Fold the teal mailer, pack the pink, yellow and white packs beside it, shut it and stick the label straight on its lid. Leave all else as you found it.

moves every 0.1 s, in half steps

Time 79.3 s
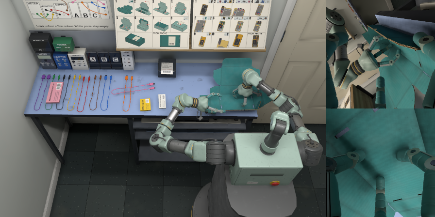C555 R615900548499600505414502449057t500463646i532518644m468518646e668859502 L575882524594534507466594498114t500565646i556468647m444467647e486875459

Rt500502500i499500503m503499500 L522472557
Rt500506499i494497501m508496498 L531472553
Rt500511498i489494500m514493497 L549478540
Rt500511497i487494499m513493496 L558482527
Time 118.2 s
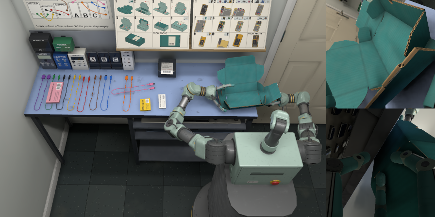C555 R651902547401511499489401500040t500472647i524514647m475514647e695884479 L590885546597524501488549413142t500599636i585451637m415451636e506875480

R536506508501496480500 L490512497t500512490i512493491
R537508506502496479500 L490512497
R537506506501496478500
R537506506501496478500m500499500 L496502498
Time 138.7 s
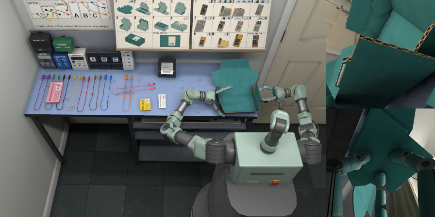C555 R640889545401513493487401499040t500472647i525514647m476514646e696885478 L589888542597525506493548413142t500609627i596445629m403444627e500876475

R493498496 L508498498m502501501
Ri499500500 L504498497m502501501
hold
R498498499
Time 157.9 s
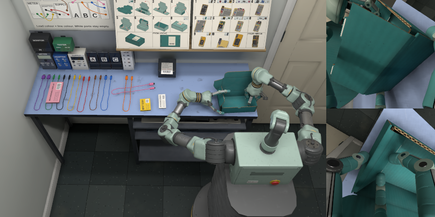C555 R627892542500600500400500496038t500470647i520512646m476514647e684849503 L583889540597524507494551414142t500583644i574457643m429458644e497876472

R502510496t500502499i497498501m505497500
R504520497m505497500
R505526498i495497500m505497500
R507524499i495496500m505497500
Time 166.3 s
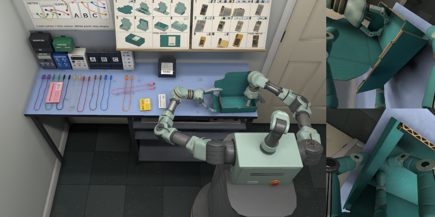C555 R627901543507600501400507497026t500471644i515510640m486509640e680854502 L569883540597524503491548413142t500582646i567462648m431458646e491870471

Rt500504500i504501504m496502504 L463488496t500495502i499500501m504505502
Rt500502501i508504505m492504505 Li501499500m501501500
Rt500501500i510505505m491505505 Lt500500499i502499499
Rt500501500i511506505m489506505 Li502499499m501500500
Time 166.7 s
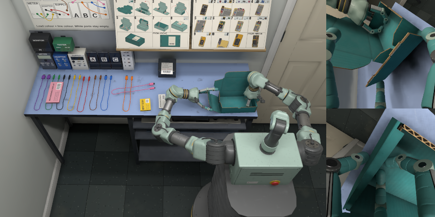C555 R627901543507600501400507497025t500470646i514509640m487508640e680854502 L564882540597524503491548413139t500578647i566462648m433461648e489868470

Rt500499500i512506505
Ri512506506m488507506 Lt500499500m500501500
Ri513507506m487507506 L503498499
Rt500502501i510505506m490506506 L503500499
Ri510506506
Rm490506506 L503500499
Ri511506505
hold
L503498499
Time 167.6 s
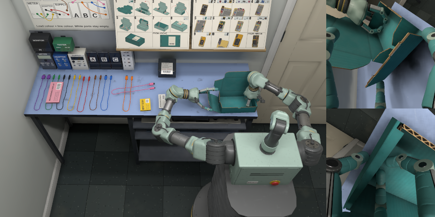C555 R627901543507600501400507497026t500470647i515509641m486509641e680854502 L564882540597524503491548413140t500578647i567461648m433461647e489868470

L498496499508502502500t500492502i490506503m511507503
L489494499520508506500t500478503i472516504m528517504
L481492501529512509500t500474503i468519503m533520503
L477492501533514511500i478512500m524514500
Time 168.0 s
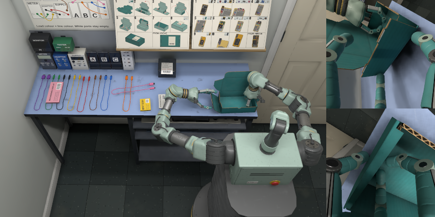C555 R627901543507600501400507497027t500470647i515509641m486509641e680854502 L562882540596527502486556418092t500558650i544474652m455474651e489867470

L475492500533514511500t500489498i487507497m514508497
L476494498535514512500t500478494i476514487m524514487
L476494498535514510500t500472491i477514487m523514487
L476494498535514510500t500515499i495503499m505503500
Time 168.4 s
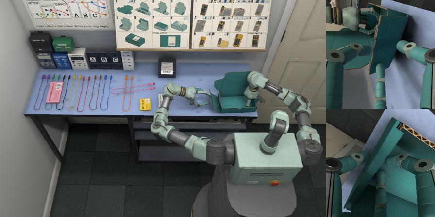C555 R627901543507600501400507497027t500470647i515509641m486509641e680854502 L557881540595533500475571434033t500532645i518490642m483490641e487863471

L478494499531512510500t500518502
L487496500520508506500t500508502
Lt500488500i502499502
hold
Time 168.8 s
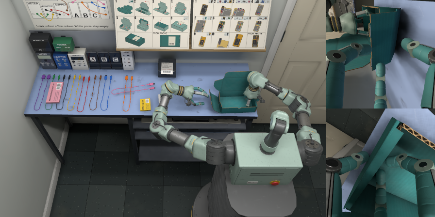C555 R627901543507600501400507497027t500470647i515509641m486509641e680854502 L554881540593536500469579446047t500543647i522487646m478487647e486861471

Lt500487499
R501498498500500500500 Lt500489499i498501499m502501499
Lt500486495i482510491m517510491
Ri510505505 Lt500477489i469518480m531518480
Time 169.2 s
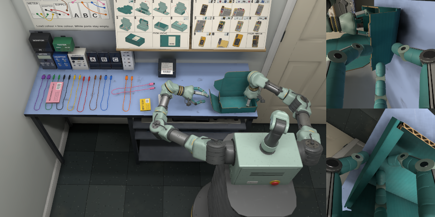C555 R627900543507600501400507497031t500470647i519511643m483510643e680853502 L554881540593536500469578446029t500527645i517490645m483490644e486862471

Rt500501499m492504503 Lt500473485i467519474m533519474
R502504496 Lt500481490i480511484m520511484
R502506496 Lt500514509i518487510m482487510
R501516494 L503498499m481487510
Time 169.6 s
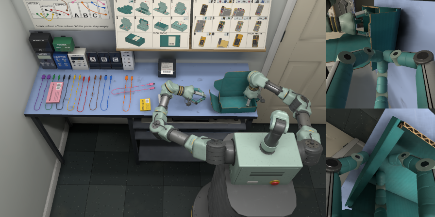C555 R627900543507600501400507497033t500470646i520511643m481511644e680853502 L554881540593536500469578446001t500513640i506500638m494500638e486861471

R502526492497500501500 Li517488508m483487508
R502526492 L496496500509504505500i508494503m492494503
R502526492t500501500 L485496499521510507500
L478496499531512510500
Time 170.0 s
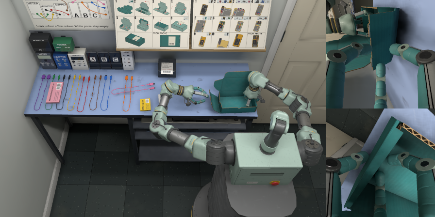C555 R627900543506600501400506497033t500469646i519510642m480510643e680854502 L553881540592538499467580451036t500526647i523488647m477488646e486861471

L476498498535514510500
L477496497535514512500i499500500m501500500
L475496496535514512500
L475498496535514512500
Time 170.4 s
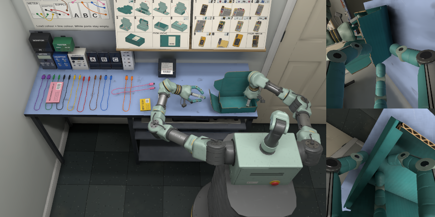C555 R627900543505600501400506497034t500469647i519510642m480510643e680854502 L548880540590544501458586473035t500526647i522487647m478488646e484858470

L475498496534514509500
L477500497533514511500
L480502499529512509500
L492510498520508506500
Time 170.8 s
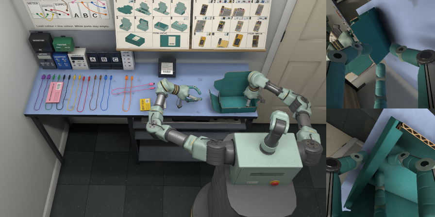C555 R627900543505600501400505497034t500469647i519510642m480510643e680854502 L544881539587549503451587495035t500526647i522488647m478488646e482856468

L501516498
L507520499
L509522500
L511522501
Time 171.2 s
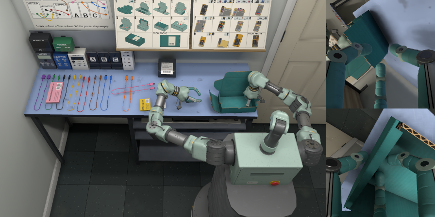C555 R627900543505600501400505497034t500469647i519510642m480510643e680854502 L544885539587550503450587499035t500526647i522488647m478488646e482857468

L509522500
L507514499
hold
hold
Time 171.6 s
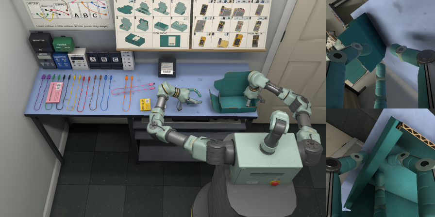C555 R627900543505600501400505497033t500469647i519510642m480510643e680854502 L545888539587550503450587499035t500526647i522488647m478488646e483859468

hold
L514522496t500502500i503498500m498498500
L528542495
L548540496i502499500
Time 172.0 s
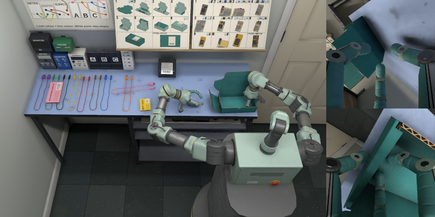C555 R627900543505600501400505497034t500469647i519510642m480510643e680854502 L548893539587550503450587499039t500528647i524486647m477486646e483861468

L559516500501500498500
L567500502500500496500
L567496502501500494500
L567494502501500489500
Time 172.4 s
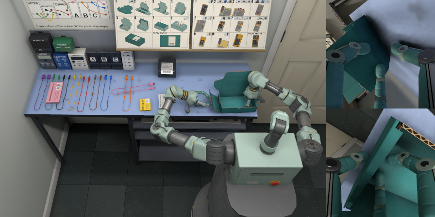C555 R627900543505600501400505497034t500469647i519510642m480510643e680854502 L559893539588547503453588499040t500528647i524486647m476486646e487865470

L565490501500500484500
L561486501500500475500
L558482502501500469500
L551478502502500462500m499500501
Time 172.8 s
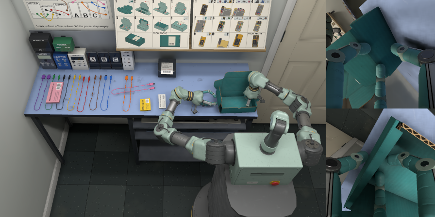C555 R627900543505600501400505497034t500469647i519510642m480510643e680854502 L570891539594533503467594499040t500528647i524487647m476486646e492871471

L545476501502500462500
L534480500500500479500i500499500
L530486500499500502500
L525488500500500530500
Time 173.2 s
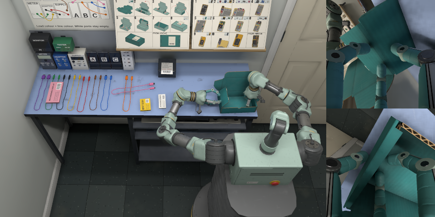C555 R627900543506600501400506497033t500469647i519510642m480509642e680854502 L575887540597524503476597499039t500528647i524486647m476489646e496875471

L525494500499500547500m499497501
L527498496498500558500
L530504496496502562500m498495502
L530508496495502563500m497495503
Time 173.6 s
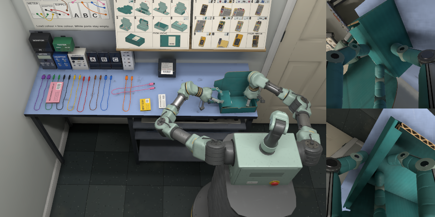C555 R627900543506600501400506497034t500469647i519510642m480510642e680854502 L579887540584554503446584499041t500528647i523484646m476484647e493865477

L523510499497500564500
L518508501497500564500i502503501
L516508500497500564500i502504501m499502500
L516508500497500564500i502505500
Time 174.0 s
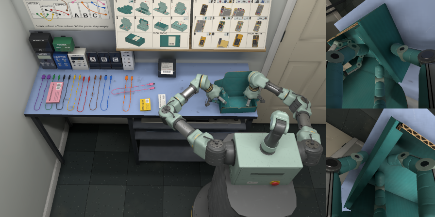C555 R627900543505600501400505497034t500469647i519510642m480510642e680854502 L581889539557582502418557498043t500528647i524483647m474483648e498852487

L517510498498498563500t500501500m500503499
L514510499498498563500i501505500
L513510500498500563500m501502499
L512510499498500563500
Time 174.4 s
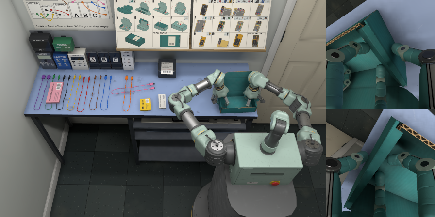C555 R627900543505600501400505497034t500469647i519510642m480510642e680854502 L583892539522598500403522497042t500529647i525486647m475486647e510839498

L512510499498500558500m501500500
L507506499501500541500m501500500
Lt500499499i500502499
Lt500498499
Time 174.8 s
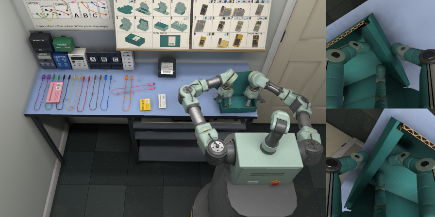C555 R627900543505600501400505497034t500469647i519510642m480510642e680854502 L583893539499600500400499496041t500529647i525487647m475486647e523831504

hold
Li499502500
L500500500t500501500i496503500m504502500
L500512500i495502500m505502500
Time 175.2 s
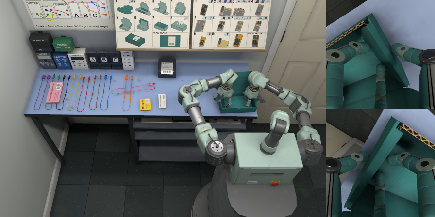C555 R627900543505600501400505497034t500469647i519510642m480510642e680854502 L583893539500600500400500497040t500529646i525487647m477487647e523831504

L499524502i495502500m505503500
L497528501i495503500m505503500
L496524500i495503500m504503500
L496518500i495503500m505504500
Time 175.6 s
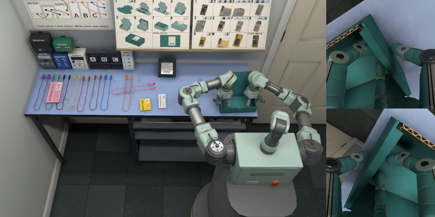C555 R627900543505600501400505497034t500469647i519510642m480510642e680854502 L583897539500600501400500497032t500529646i519489647m482489647e523833504

L496512500i495503500m505504500
L496508500i495504499m505504499
Li495504499m505504499
Li495504499m505504499
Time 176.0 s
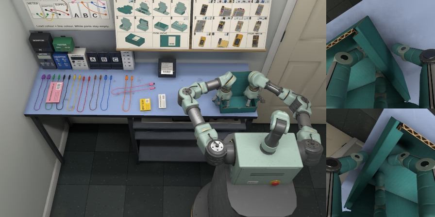C555 R627900543505600501400505497034t500469647i519510642m480510642e680854502 L582899540500600501400500497025t500529646i514492647m487492647e522835504

Li495503500m505504500
Lm505504499
L498498499i495504499m506504499
L498496499i494504499m506505499
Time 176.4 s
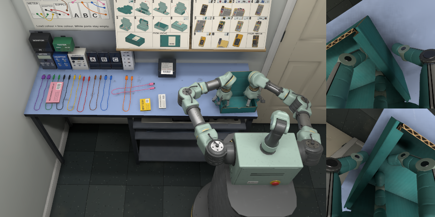C555 R627900543505600501400505497034t500469647i519510642m480510642e680854502 L583899540500600501400500497020t500529646i510493648m490493648e522835504

L496494498i494504499m506505499
L496492500i494505499m506505498
L496492500t500494498i491507494m511508493
L496492500t500481493i476515481m525516480
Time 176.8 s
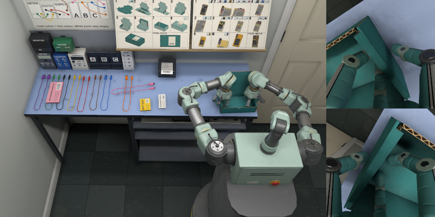C555 R627900543505600501400505497034t500469647i519510642m480510642e680854502 L582898539500600501400500497012t500525645i506495647m494495647e522834504

Lt500471486i466521466m535522465
Lt500474486i465521463m536522462
Li465520464m536521462
Lm536520463
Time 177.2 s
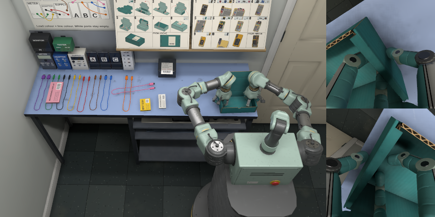C555 R627900543505600501400505497034t500469647i519510642m480510642e680854502 L582898539500600500400500497003t500518643i505499645m496499646e522834504

hold
hold
L502494501t500488494i480511485m521511484
L504494500t500499500i499500500m501500500
Lt500501500i501499500m499499500
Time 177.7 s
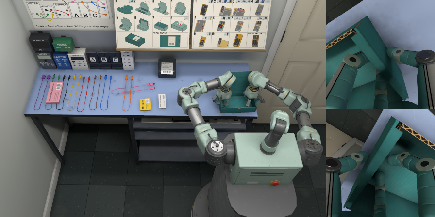C555 R627900543505600501400505497034t500469647i519510642m480510642e680854502 L582898540500600500400500497007t500521644i506497647m494497647e522834504

L507494499t500502499i502499499m498499499
L507496499t500502499i502500499m498500499
L507496499t500507500i510495499m490495499
L503486499t500513502i519489500m479489499
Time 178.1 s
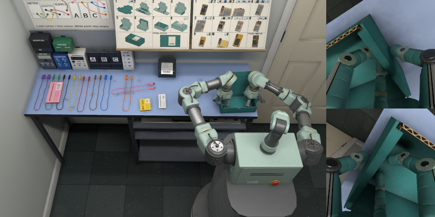C555 R627900543505600501400505497034t500469647i519510642m480510642e680854502 L583897540500600501400500497020t500528644i512494645m489494646e523834504

L500474500t500515502i521488500m478487499
L498466499t500507502i517490500m482489499
L498468499t500499501i511494499m493496500
L499478497t500494500m502501501
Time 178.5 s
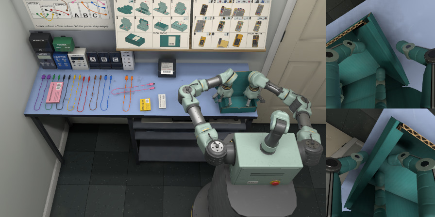C555 R627900543505600501400505497034t500469647i519510642m480510642e680854502 L583892540500600501400500497056t500536646i532481645m469482645e522830504

Lt500493500i502499500m506503501
Lt500493500i494503501m507504501
Li492505501m506504500
L500500500i493504501m505504500
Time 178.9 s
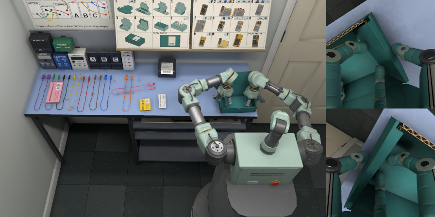C555 R627900543505600501400505497034t500469647i519510642m480510642e680854502 L583891539500600501400500497044t500529647i527484646m475484647e522830504

Lt500491497i491505497m512509495
Lt500480492i480512490m523515487
Lt500477489i476514486m526517483
Lt500486494i489506495m512508493
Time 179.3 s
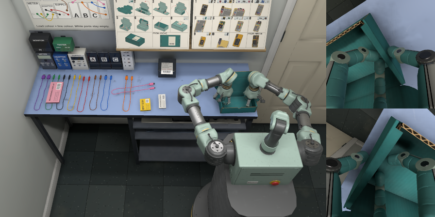C555 R627900543505600501400505497033t500469647i519510642m480510642e680854502 L582892540499600500400499496007t500520644i508496637m496496637e522830504

Lt500486495i499501501m503504500
Lt500492498i505496505m497499504
Lt500494499i506496505m495499505
L505502503499500497500t500493498i504497503m496500503
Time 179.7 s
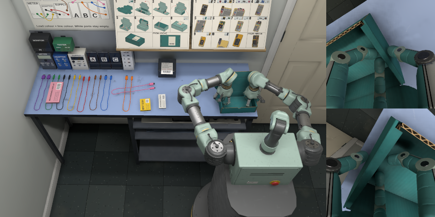C555 R627900543505600501400505497034t500469647i519510642m480510642e680854502 L582891539499600500400499496014t500521646i513493642m494494641e522830504

R504522493 L504508505t500488496i498501499m501503500
R504512493 L502514505497500496500
R503502495 L502516508497502496500
R503492495 L502518508497502496500i498501500
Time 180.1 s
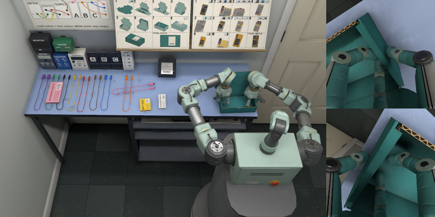C555 R627900542506600501400506497034t500469647i519511643m479510643e681853502 L582893541501600499400501496009t500518645i511494641m496495640e522831504

R503474495 L503518506498502495500
R501440494 L503518504
R500404496e499426518 L501520503497500496500t500492497
R498380495t500498500i505503501m495503501e499408518 L498518504497500496500
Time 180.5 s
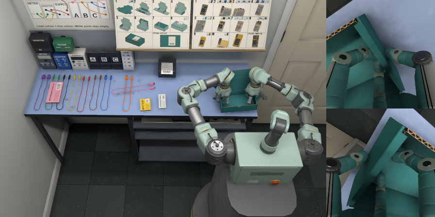C555 R628889542507600500400507497044t500468647i525515646m476514646e682846504 L582895542503600498400503497008t500516645i510493641m496493640e521833504

R499384493t500498499e500410513 L500518504
R501422494t500497499i503502500e498440508 L499514502t500492497i498502499m501506499
R502464496t500499500
Rm499501500 Lt500494499i497503499m501508499
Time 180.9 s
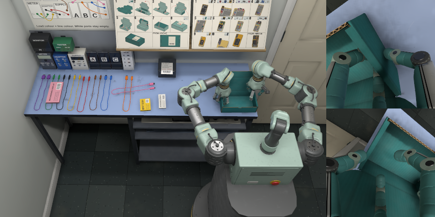C555 R628877541507600500400507497051t500465647i529517647m471516647e682834505 L582896542505600497400505497007t500514644i510492642m497493640e522834504

hold
hold
hold
R497498496502500501500t500501500i499500500m501499500
R487498486511504506500t500506500i496498500m505497500
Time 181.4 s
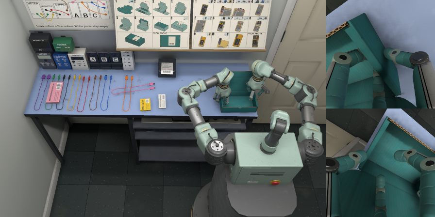C555 R627877541506600501400506497051t500466647i529517647m471517647e682834506 L582896543505600497400505497007t500514645i510492642m497493641e522834504

R477496476520508513500
R470496468528510520500t500506500i496497500m505497500 Li496503497
R468496467532512522500t500506500i496497500m505497500
R466496466531512523500t500506500i496497500m505497500
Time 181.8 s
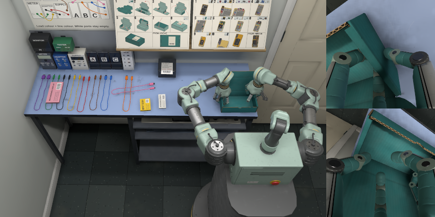C555 R622877536496598518400495504036t500475647i524513647m478513647e687838504 L582896542505600497400504497007t500514645i510492642m497493641e522834504

R466496466531512523500t500506500i496498500m505497500 Li496502498m501508498
R464496465529512522500t500506500i496498500m505497500
R464498465530512521500t500506500i496498500m505497500e503546490
R464498465530512521500t500506500i496498500m505497500 Li498503499
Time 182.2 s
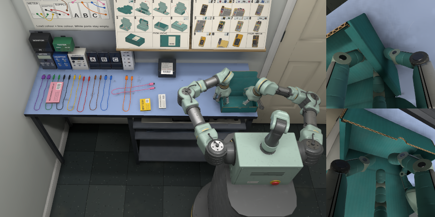C555 R616876532486593534402482508025t500481647i520511647m483510647e689844502 L582896542505600497400504497007t500514645i510492642m497493641e522834504

R466498466532512522500t500506500i496498500m505497500
R466498466531512523500t500506500i496498500m505497500
R464498465531512523500t500506500i496497500m505497500
R464498465530510521500t500506500i496497500m505497500
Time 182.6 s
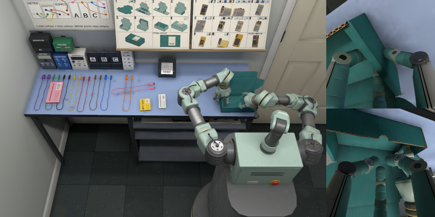C555 R609876526476580555407465511010t500490647i515508647m489506647e688852500 L582896543505600497400504497007t500514645i510492642m497493641e522834504

R465500463530510521500t500506500i496497500m506497500 Li497502499m501509498
R464500465530512521500t500505500i495498500m506497500
R464500465529512522500i495498500m505497499
R462500468528510520500i495497500e454558489 Li496501499
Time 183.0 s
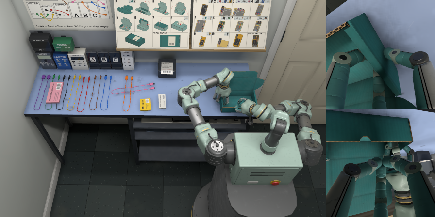C555 R603876521471567569413453510001t500494648i510506647m493505648e682859500 L582896543505600497400504497007t500514645i510492642m497493641e522834504

R463502471525510518500t500502499i495497500
R459506480517506511500i495497499 Lt500495498i498503499
R456508490t500505497i496497497m507495496
R454510496i496498497
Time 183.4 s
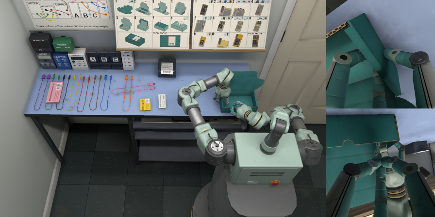C555 R595877518469556577417444507000t500494648i507504647m494504648e673868498 L582897543505600497400504497007t500514645i510493642m497493641e522834504

R455510499t500506497i496497497
R455510499i495497497m507495496
R457510500
R460512508 Li497502498m500510497
